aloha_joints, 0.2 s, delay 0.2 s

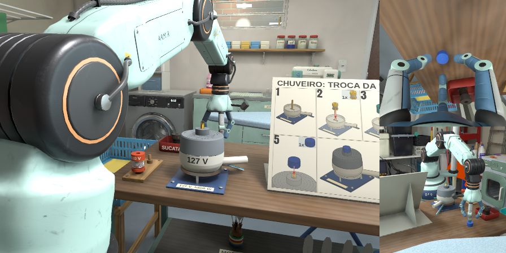R joints -13 52 49 -3 69 -143, 632 153 851, 0 -1 -100, -92 39 -1, 51, tips 0 -33 147, 29 17 147, -29 17 146. Torso joints 208. Base. Camera -176 -263 1079, 81 54 -21, 56 -83 2
[-0.234, 0.916, 0.847, -0.051, 1.203, -2.497, 0.36, 0.000, -0.033, 0.147, 0.029, 0.017, 0.147, -0.029, 0.017, 0.146, 0.208, 0.000, 0.000, 0.000]

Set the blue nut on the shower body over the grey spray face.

[-0.230, 0.947, 0.865, -0.044, 1.149, -2.502, 0.25, 0.000, -0.024, 0.147, 0.021, 0.012, 0.147, -0.022, 0.013, 0.146, 0.208, 0.000, 0.000, 0.000]
